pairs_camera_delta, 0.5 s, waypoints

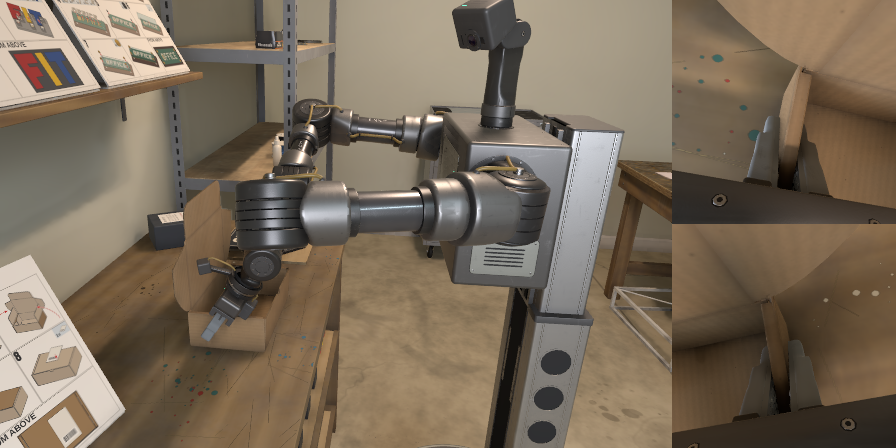R -231 130 1287, -60 72 34, 11 -34 93, 10. L -256 218 1070, -56 75 34, 11 -34 93, 9. Base. Camera 1437, 3 -94 -35

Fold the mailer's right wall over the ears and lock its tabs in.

R: position x=-3 y=+28 z=+9 rotation rx=-0.3 ry=-0.3 rz=-0.8 grip=-4 | L: position x=-4 y=+13 z=+3 rotation rx=+0.2 ry=-1.0 rz=+1.5 grip=-5 | base forward=+0 left=+0 turn_left=+0.0
